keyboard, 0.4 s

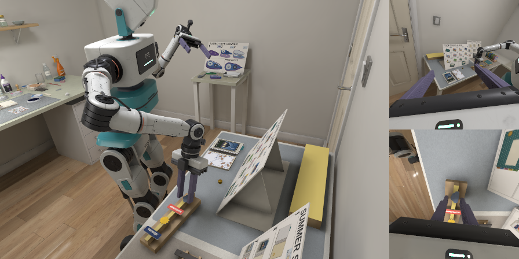R -73 648 660, -17 96 -22, 79 0 -61, 37. L 7 288 1372, 37 36 -86, -79 -37 -49, 128. Base. Camera 704, -3 49 87, 100 6 0

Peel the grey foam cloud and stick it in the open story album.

R> x17
